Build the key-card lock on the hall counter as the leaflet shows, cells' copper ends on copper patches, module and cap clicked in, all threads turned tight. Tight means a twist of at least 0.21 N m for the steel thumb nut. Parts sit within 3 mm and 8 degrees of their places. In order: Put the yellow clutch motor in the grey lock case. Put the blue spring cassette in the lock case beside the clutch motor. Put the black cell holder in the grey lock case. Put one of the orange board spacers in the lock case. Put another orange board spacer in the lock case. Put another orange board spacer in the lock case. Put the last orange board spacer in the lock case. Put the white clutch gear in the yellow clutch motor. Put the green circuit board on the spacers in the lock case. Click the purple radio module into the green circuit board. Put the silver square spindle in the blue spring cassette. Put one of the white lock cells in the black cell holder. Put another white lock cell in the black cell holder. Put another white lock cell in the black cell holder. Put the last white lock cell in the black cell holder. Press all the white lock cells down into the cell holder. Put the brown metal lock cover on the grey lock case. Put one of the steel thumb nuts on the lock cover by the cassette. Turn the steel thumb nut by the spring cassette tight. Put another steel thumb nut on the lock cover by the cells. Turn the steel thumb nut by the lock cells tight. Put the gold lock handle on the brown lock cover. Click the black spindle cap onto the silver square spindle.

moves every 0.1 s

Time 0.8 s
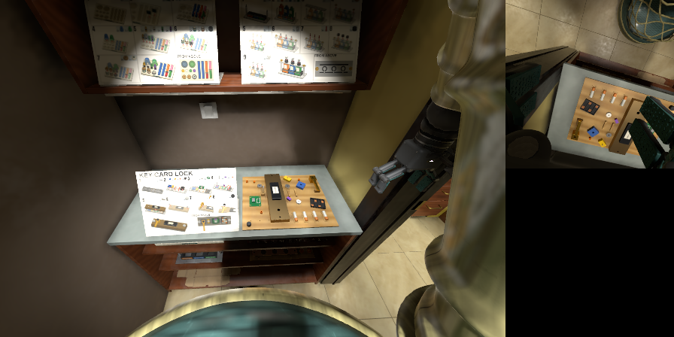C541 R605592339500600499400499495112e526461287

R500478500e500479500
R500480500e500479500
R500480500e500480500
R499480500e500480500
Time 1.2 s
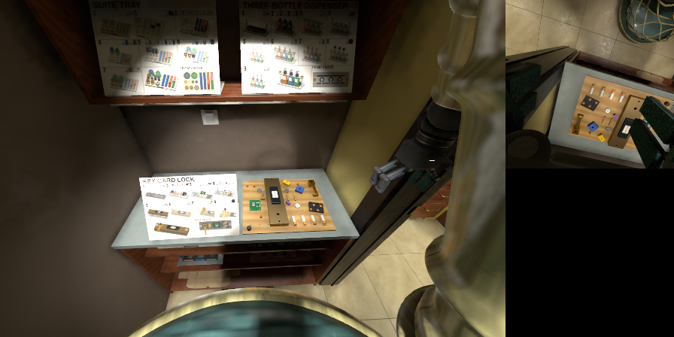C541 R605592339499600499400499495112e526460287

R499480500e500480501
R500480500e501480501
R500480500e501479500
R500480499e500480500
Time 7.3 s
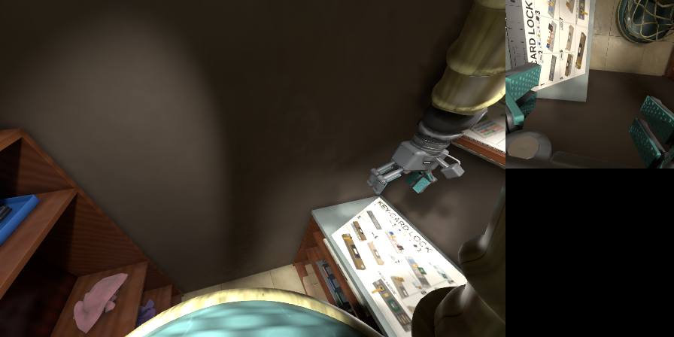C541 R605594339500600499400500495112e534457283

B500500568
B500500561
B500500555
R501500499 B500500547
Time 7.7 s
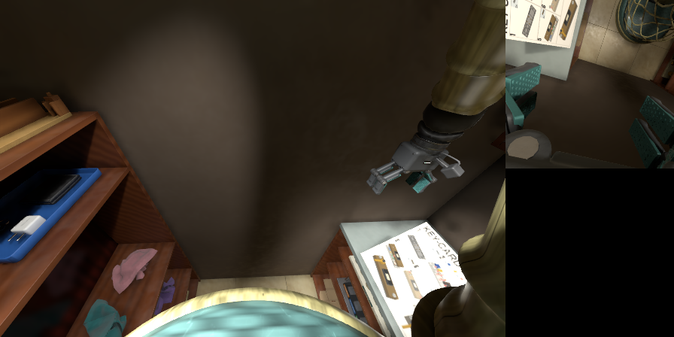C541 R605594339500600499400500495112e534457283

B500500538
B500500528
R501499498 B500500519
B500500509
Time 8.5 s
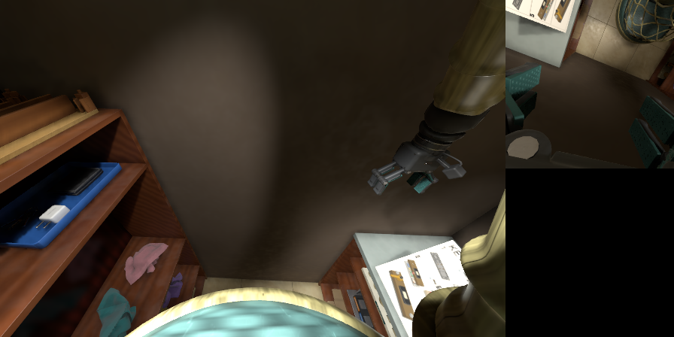C540 R605593339500600500400500495112e534457284

R502502503 B547498445
B555497435
R501500500 B559496430
B561496429
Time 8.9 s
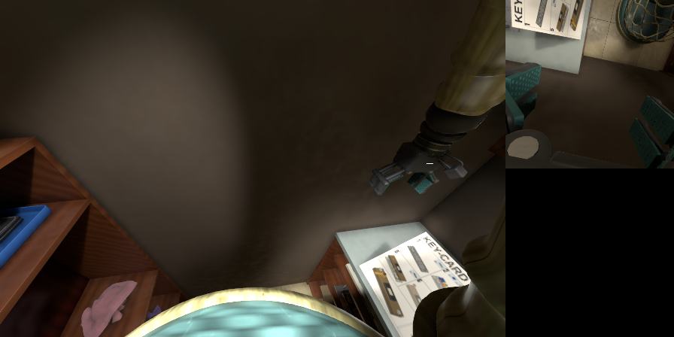C541 R606593339500600499400500495112e535457283

R501500499 B561496430
B557496434
B551497442
R500499498 B543498452
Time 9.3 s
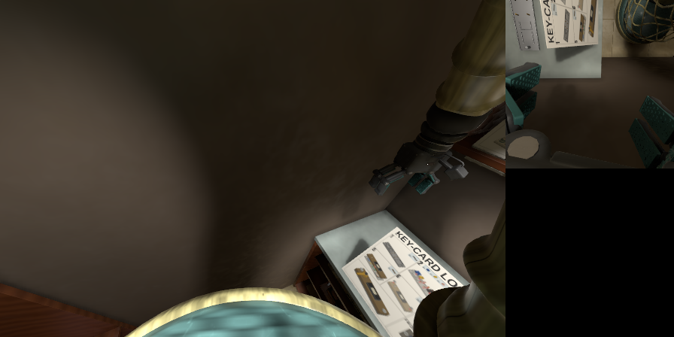C541 R606594338499600499400499495112e535457282

R499499499 B532499463
R498499499 B520499477
B508499490
R498498497 B501500494
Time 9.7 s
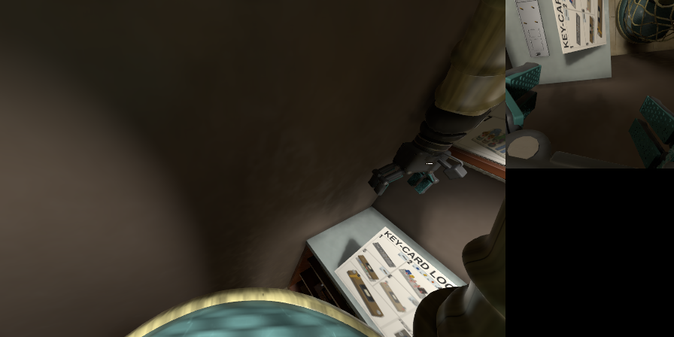C541 R605594339499600499400499495112e534457282

B499500488
B500500478
B500500469
B499500462
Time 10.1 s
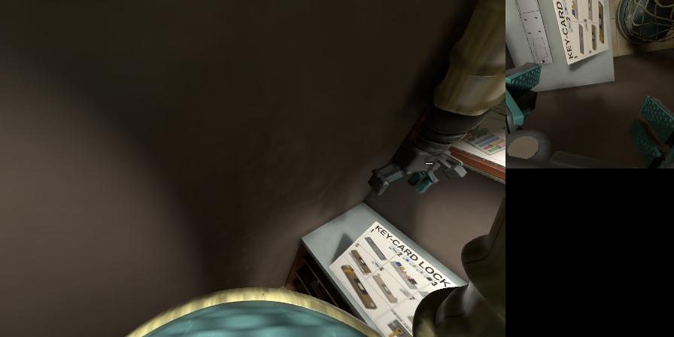C541 R605594339500600499400500495112e534457283

R501500499 B499500454
R500499497 B500500447
B500500441
B500500436
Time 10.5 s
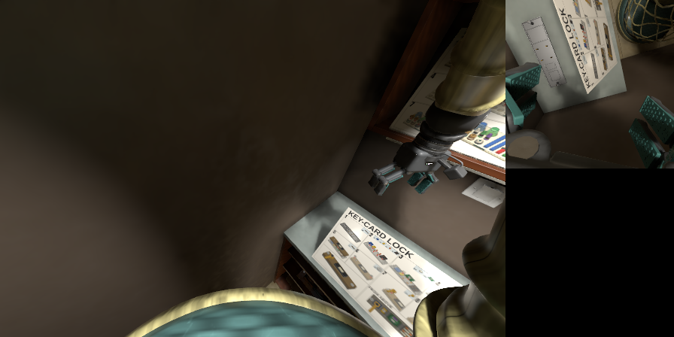C541 R606594339500600499400500495112e535457283

R501500500 B500500431
B500499427
B500499423
B500499420
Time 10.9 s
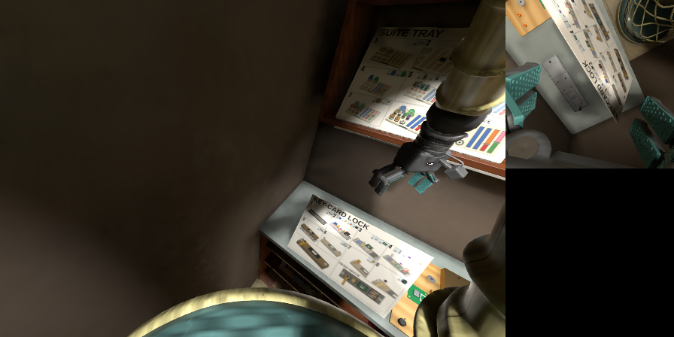C541 R606594339499600499400499495112e535457283

B500499419
B500499419
B500499419
B499499419
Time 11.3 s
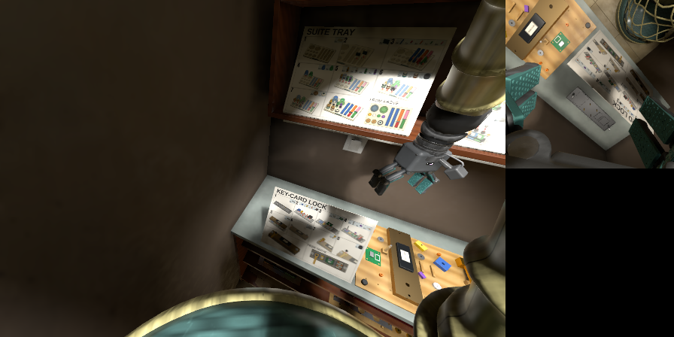C541 R606594339499600499400499495112e535457283

B499499421
B500499424
B500499429
B499499433
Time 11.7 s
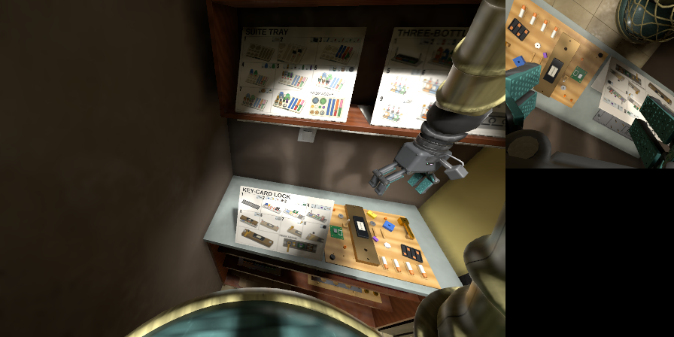C541 R606594339499600500400499495112e535457283

B499499439
B500499444
B500499451
R498500501 B499499459
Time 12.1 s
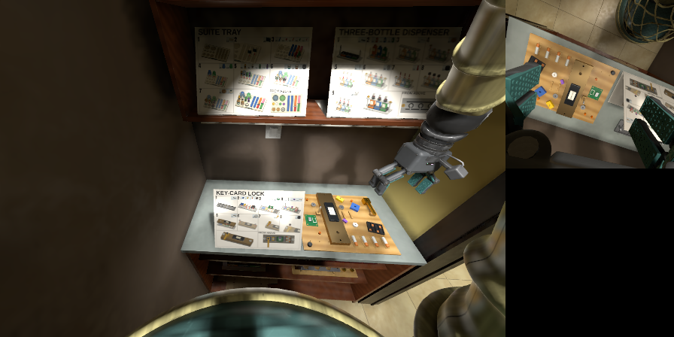C541 R606594339499600500400499495112e535457283

B499499467
B500499474
R499499500 B500499482
R499500502 B499499491
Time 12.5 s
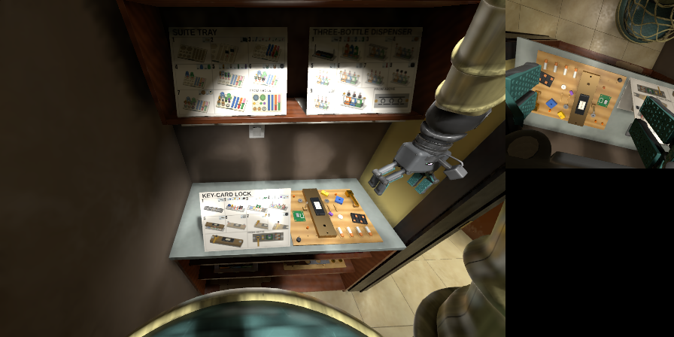C541 R605594339499600500400499495112e534457283

hold
hold
hold
hold
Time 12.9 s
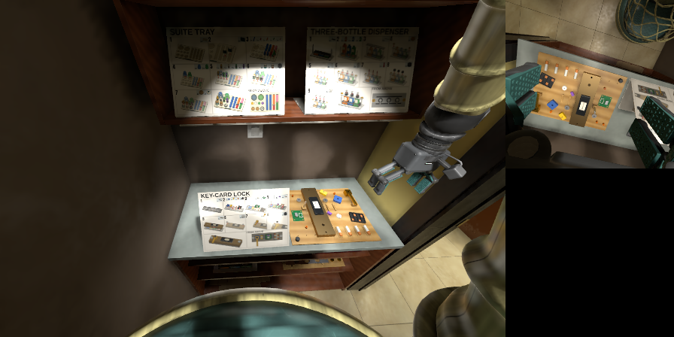C541 R605594339500600499400500495112e534457283

B500500500
hold
R499501501499499500500
R498504502498498500500
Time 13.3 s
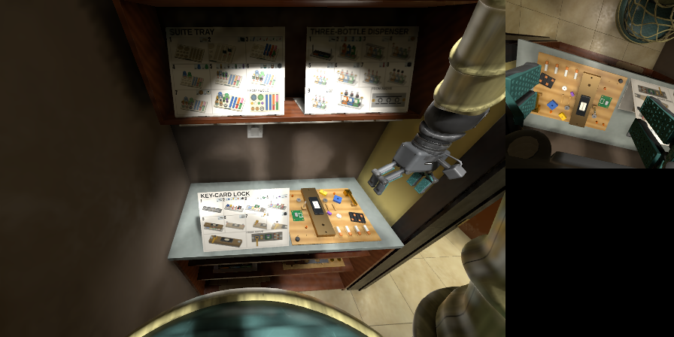C541 R605594339500600499400499495112e534457284

R497507503498497501500e508501506
R496510505497496501500e512501507
R496512506495495501500e514502511
R496515507494494502500e516504515
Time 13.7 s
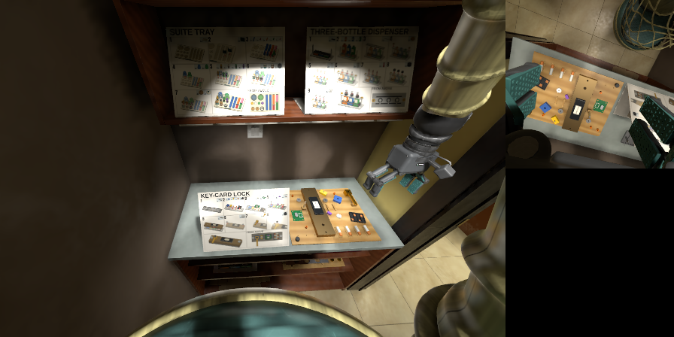C541 R604598341498600493401498489112e538458288

R494517508494493502500e518505517
R493520509494492502500e520506519
R492522510493491502500e523507521
R491524511492490502500e526509523
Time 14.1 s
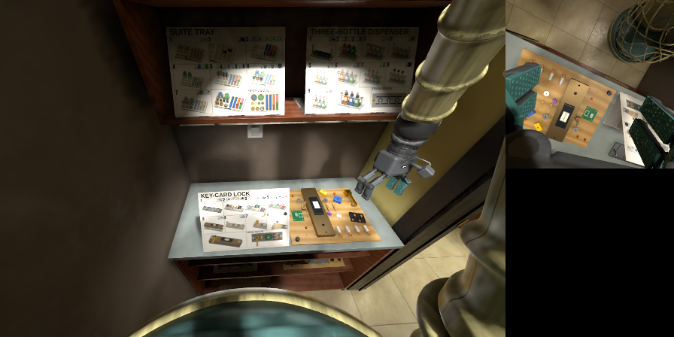C541 R601607345497599483403493477112e547461296

R490526512493490503500e528511524
R489528513493489503500e530513525
R489529514493488503500e532516526
R488530515493487504500e534518526
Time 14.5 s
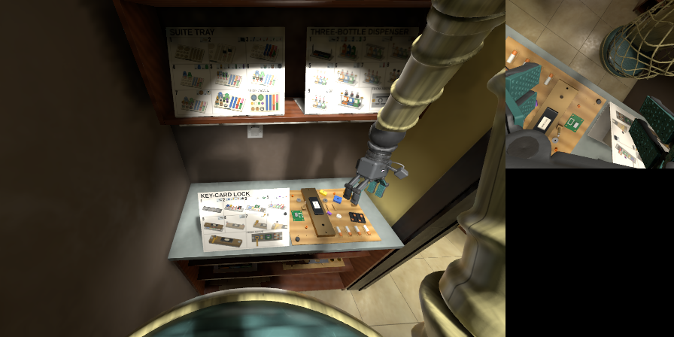C541 R597619350497596471409486462112e560466307

R488531516494487504500e536520526
R487531517495488504500e537522526
R486532518496488504500e538525526
R487532519497487504500e539528524
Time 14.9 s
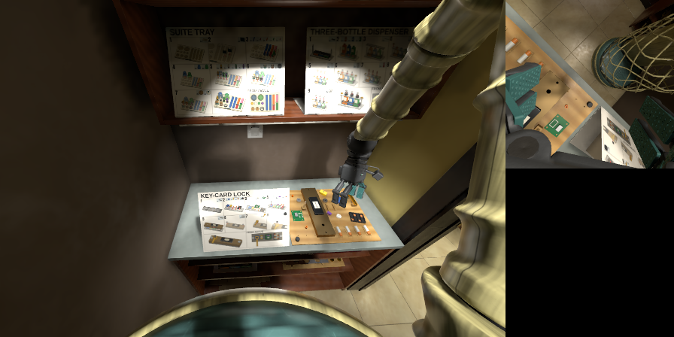C541 R591633358498592462419476447112e575477319

R487532521498487505500e540530523
R487531522499488505500e541532522
R487531523500489505500e541533519
R489530524502491504500e540535517
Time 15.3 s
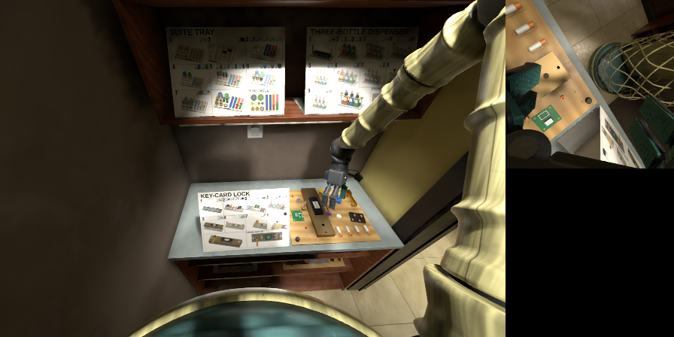C541 R586646368499591459432469434112e592491329

R490528526503491504500e540536514
R492526527504492504500e540537511
R495525527505494504500e540538509
R498523528506495504500e538537506
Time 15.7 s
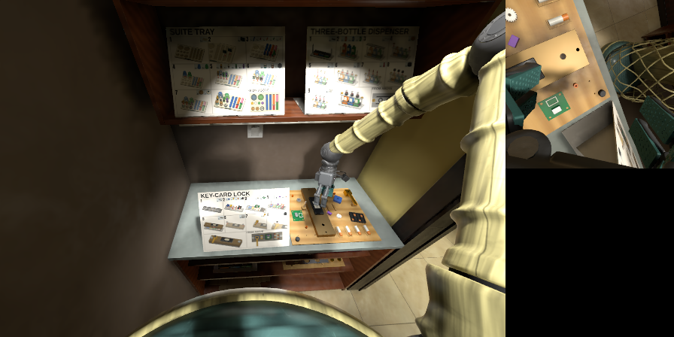C541 R582658380499593463442469424112e609507335

R500521528506496503500e537537503
R503520528507497502500e536538501
R507517529508498502500e534536498
R510515528508500502500e533535496
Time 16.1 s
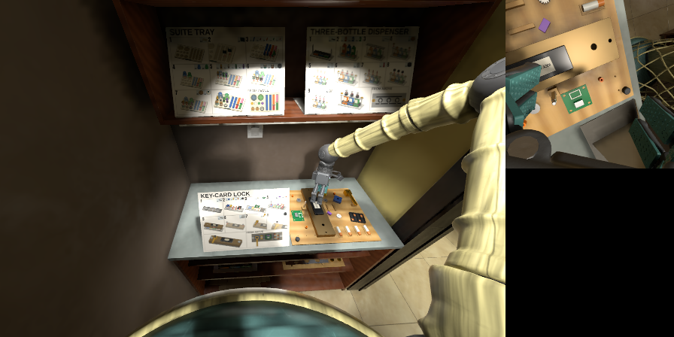C541 R583666391497596471447474419112e624524336

R514514527508501501500e531534494
R517513525508501500500e529531492
R519511524508502500500e527530491
R521509522507503499500e525528490
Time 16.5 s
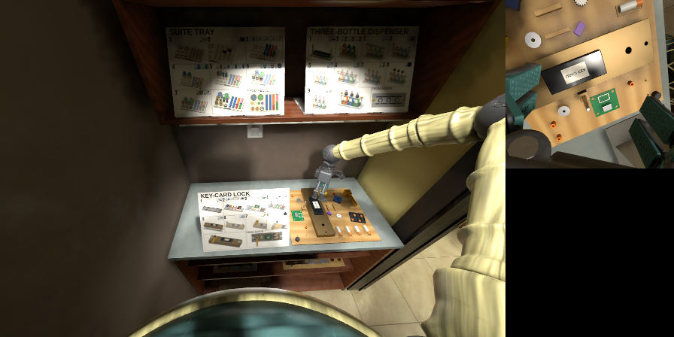C541 R591673404496598482446483418112e636538333

R524508519507503499500e523525489
R524506517507503499500e521523489
R524505516506504498500e519520488
R523505513505504498500e516519490
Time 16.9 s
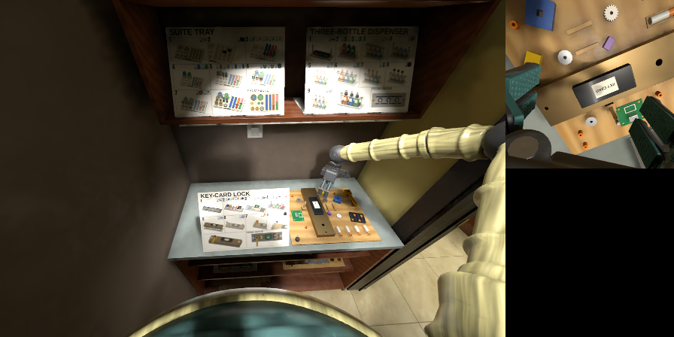C541 R602676412497600492441491419112e646548329

R522504511505503498500e514515490
R520503509504503499500e512513491
R518502507504503499500e510510492
R515502505503502498500e508508493
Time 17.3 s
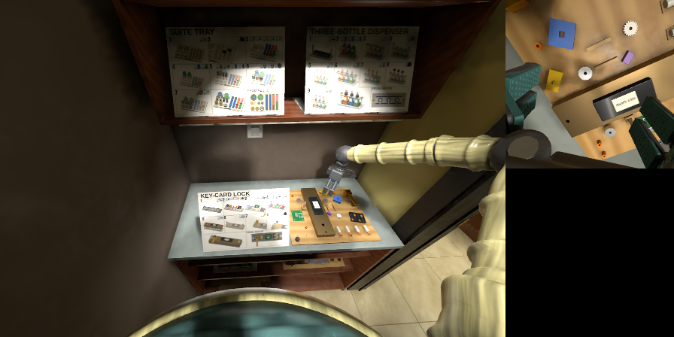C541 R611678417499600498437497422112e651554325

R511501504502501499500e506507495
R507500503501501499500e504504496
R503499501501501499500
R500499500
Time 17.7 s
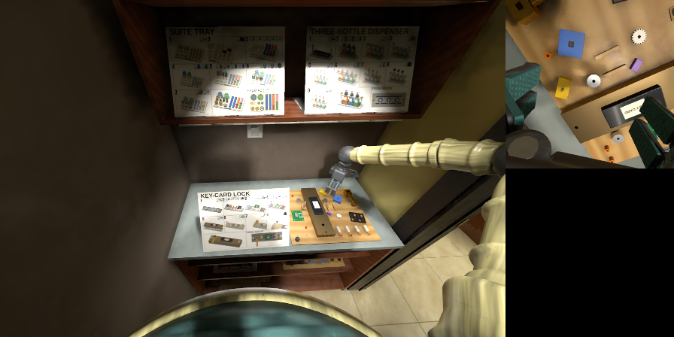C541 R615678418500600500436500423112e653556323

hold
hold
hold
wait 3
R498507509500500500460
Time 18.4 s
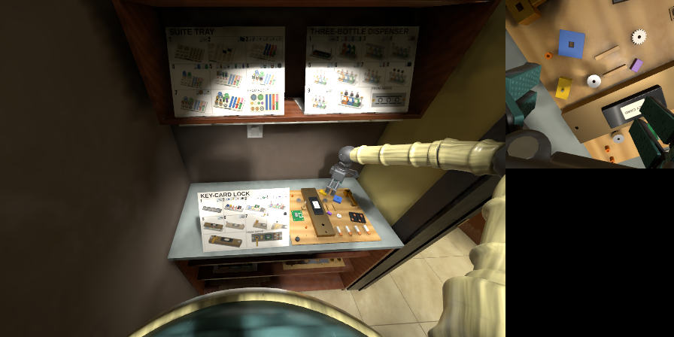C541 R615678418500600500436500423112e653556323

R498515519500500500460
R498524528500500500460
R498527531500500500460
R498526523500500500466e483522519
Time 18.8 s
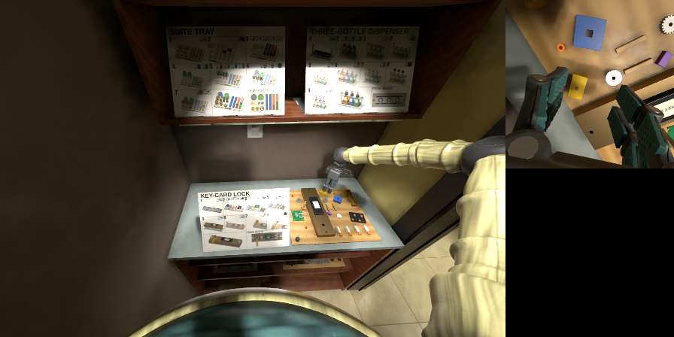C541 R614687429500600499436499423058e644563333

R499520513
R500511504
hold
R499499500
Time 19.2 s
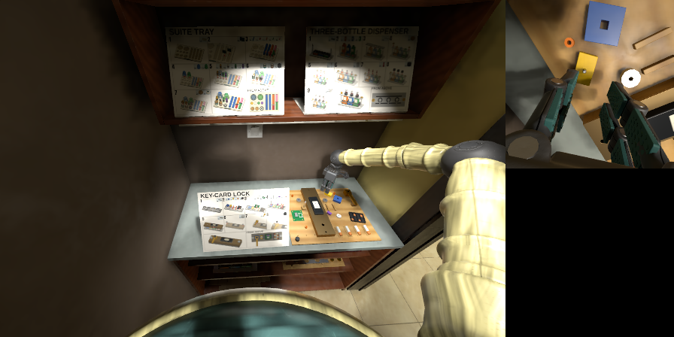C541 R614693432500600499436499423040e641568337

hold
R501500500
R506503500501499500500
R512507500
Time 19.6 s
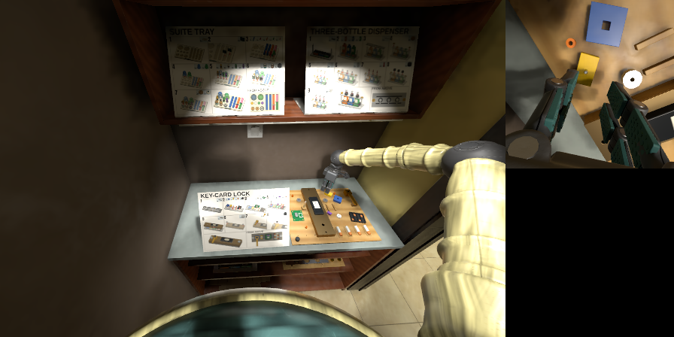C541 R615694433500600500437500423040e642568337

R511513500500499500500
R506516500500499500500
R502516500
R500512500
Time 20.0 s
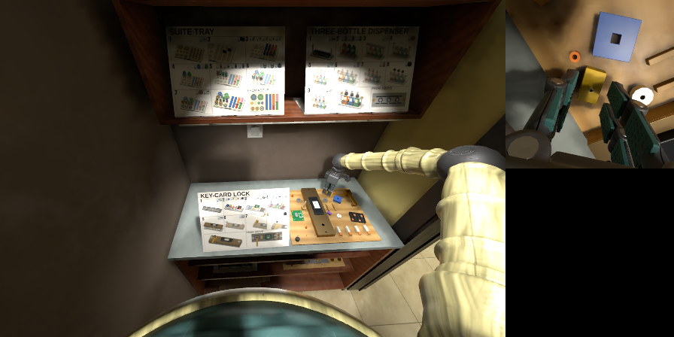C541 R619700433499600500438500422040e641572337

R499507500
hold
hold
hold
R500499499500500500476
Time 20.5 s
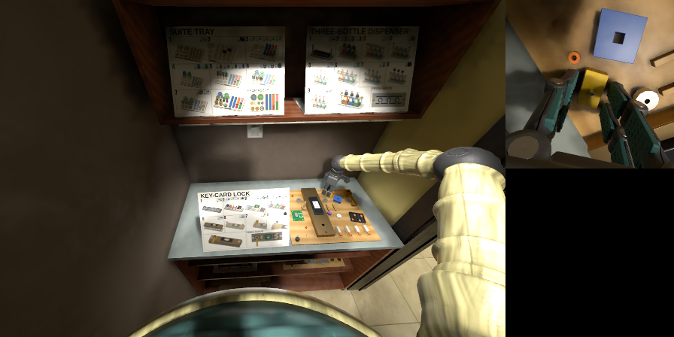C541 R619702433500600500438500422040e640573338

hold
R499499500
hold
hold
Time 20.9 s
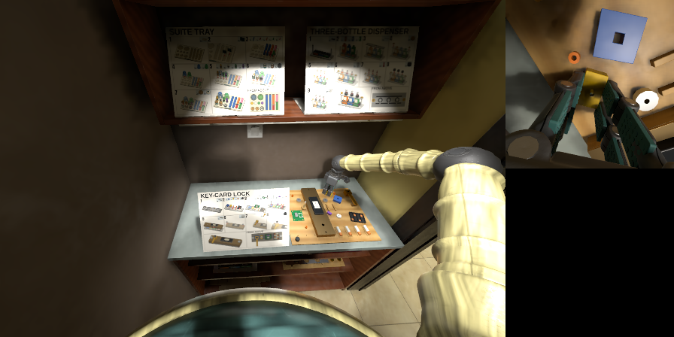C541 R619702433499600500438500422025e640573338

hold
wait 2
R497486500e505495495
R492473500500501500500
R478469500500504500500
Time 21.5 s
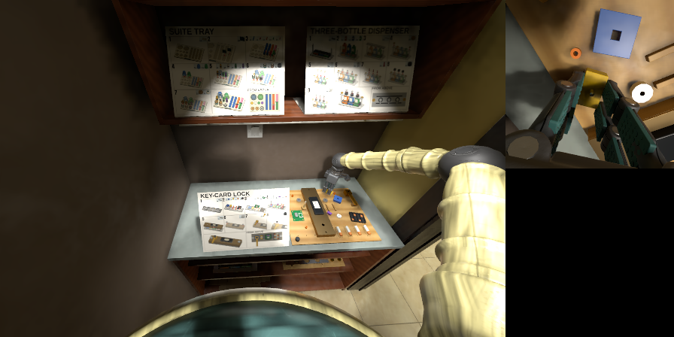C541 R617697433499600500437500422025e642570336

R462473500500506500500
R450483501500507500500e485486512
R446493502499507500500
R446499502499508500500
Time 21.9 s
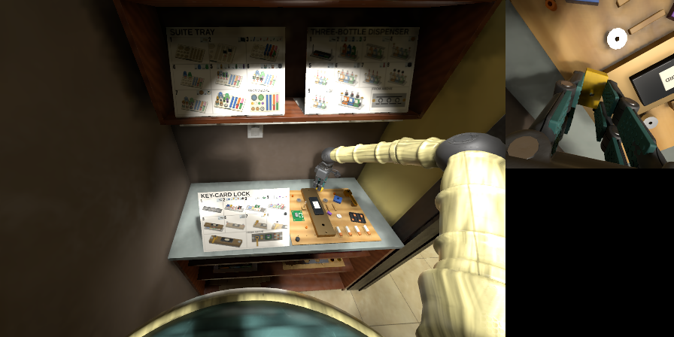C541 R598690433500600500430500429025e636564341

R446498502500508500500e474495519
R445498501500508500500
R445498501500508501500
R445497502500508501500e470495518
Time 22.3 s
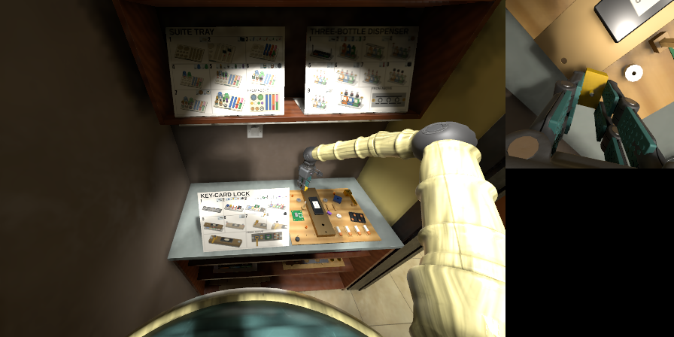C541 R574689434500600500421500438025e623560350

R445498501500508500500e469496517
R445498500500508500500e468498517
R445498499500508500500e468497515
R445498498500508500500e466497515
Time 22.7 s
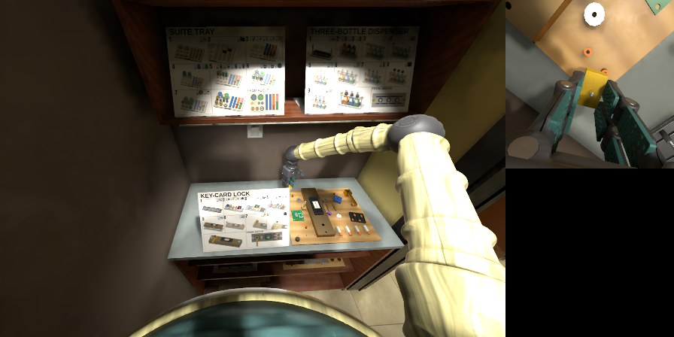C541 R551688434500600500414500448025e609559357

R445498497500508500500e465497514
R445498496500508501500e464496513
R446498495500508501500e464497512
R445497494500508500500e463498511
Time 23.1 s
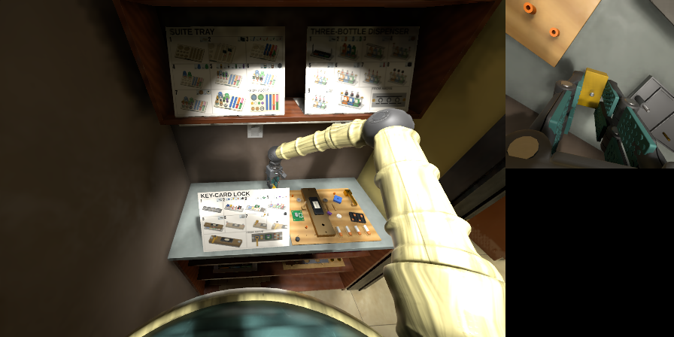C541 R530688433500600500409500458025e593557363

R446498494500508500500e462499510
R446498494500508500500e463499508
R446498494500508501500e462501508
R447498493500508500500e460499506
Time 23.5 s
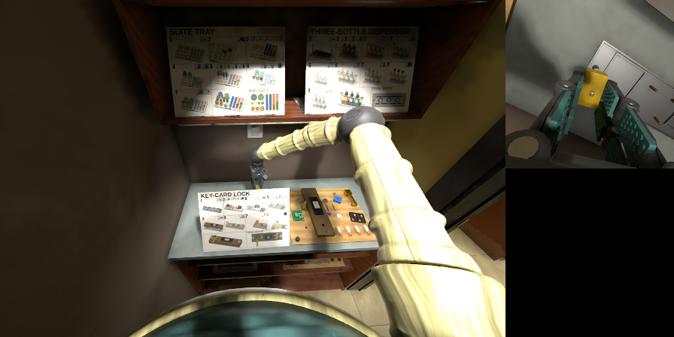C541 R503687430500600500404500471025e576557367

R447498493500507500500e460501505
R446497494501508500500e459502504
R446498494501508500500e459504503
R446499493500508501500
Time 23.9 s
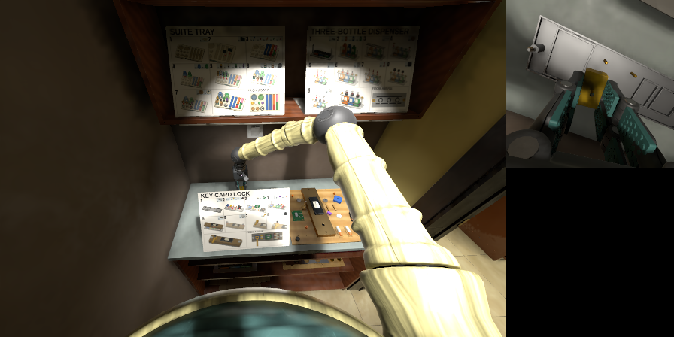C541 R480686427500600500401500483025e558558368

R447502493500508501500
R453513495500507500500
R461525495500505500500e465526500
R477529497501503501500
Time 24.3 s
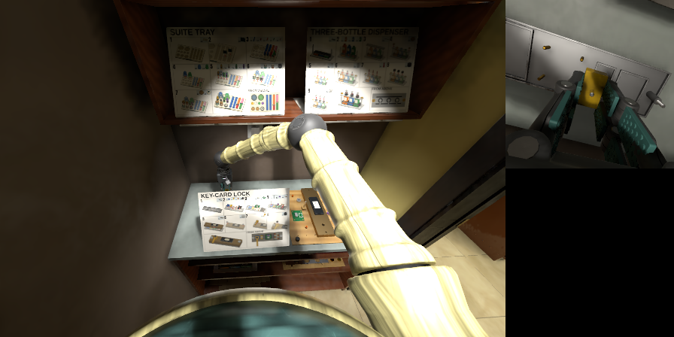C541 R459692425500600499400500493025e540565369

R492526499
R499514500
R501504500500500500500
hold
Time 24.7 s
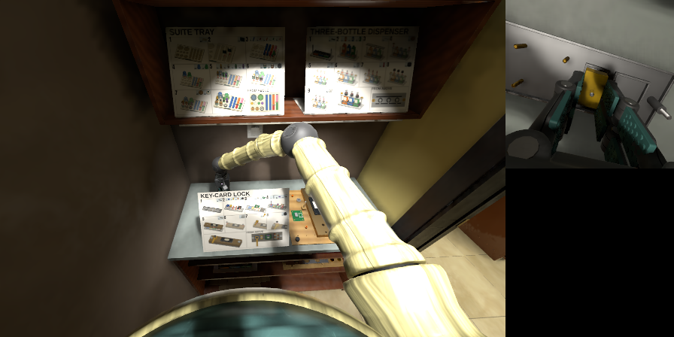C541 R456699424499600500400499494025e537571368

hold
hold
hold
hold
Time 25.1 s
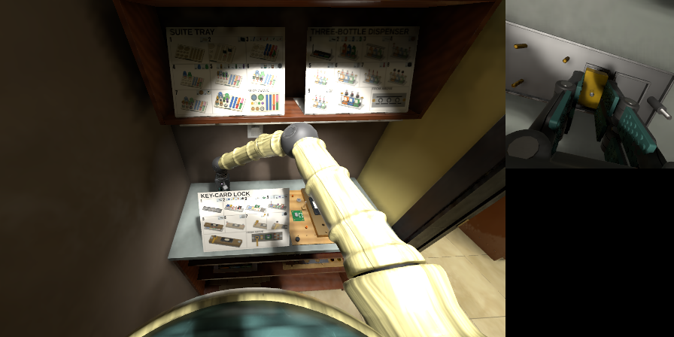C541 R457699424500600500400500494025e537571368

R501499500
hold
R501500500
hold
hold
